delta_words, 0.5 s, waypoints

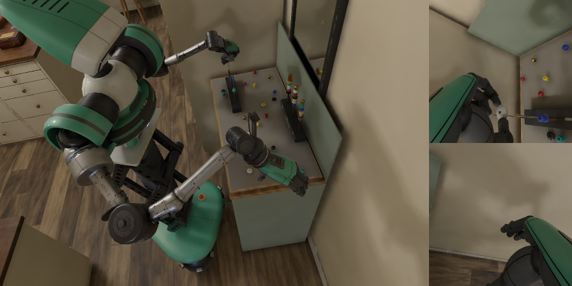R 91 707 391, 0 100 0, 97 0 -23, 96, tips 15 -12 123, 21 106 124, 4 106 125, -13 107 122, -28 104 102. L -44 814 1140, -18 94 29, -78 4 -62, 10, tips 18 -28 107, 18 -63 108, 7 -44 69, -10 -40 62, -21 -40 56. Base. Camera 1865, -11 78 61, 99 14 0

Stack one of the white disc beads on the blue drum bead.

R right 1 L left 7 up 1 away 3 cw 2 close 3t499499499i500503499m500500501r500499499l501500500 B500500500
